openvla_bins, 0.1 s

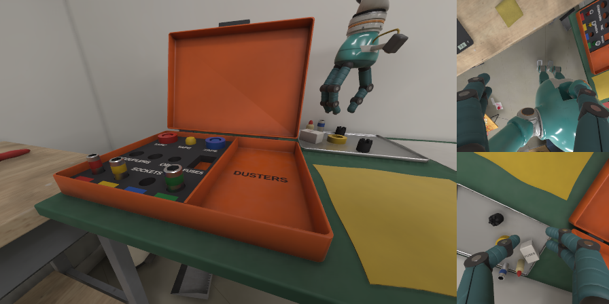R 285 -113 380, 0 92 39, -98 8 -19, 40, tips 0 -29 145, 12 28 147, -12 28 146. L -295 -213 -219, 0 92 39, 73 -26 63, 126, tips 0 75 145, 12 -74 147, -12 -74 147. Base. Head -43 23. Camera 1071, 0 -92 -39

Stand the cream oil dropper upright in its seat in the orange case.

130 121 143 128 139 133 80 128 128 128 128 128 128 128 128 128 128 128 128 128 128 128 255 128 128 128 128 128 128 128 128 128 128 128 128 128 128
